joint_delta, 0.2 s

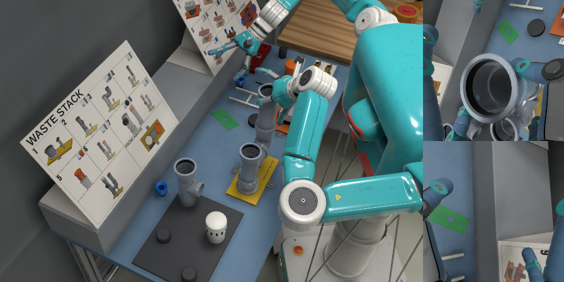R joints 34 89 -33 132 62 -50 131, 462 -317 226, 66 26 -71, 37 -93 0, 108, tips 0 -60 123, 94 0 111, 0 61 123, -94 0 111. L joints 80 22 -54 121 -125 81 -41, 367 -97 299, 38 -60 -71, -85 -53 -1, 47, tips 0 32 122, 75 0 122, 0 -29 123, -81 0 120. Torso joints 423. Base. Camera 571 800 1149, -3 -66 -75, -100 5 0

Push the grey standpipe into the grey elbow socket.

R499500500500500501500501t500500500i503500497m500500500r497500497 L503498501500502503503485t500482494i501500500m500528488r498500499 B500500500
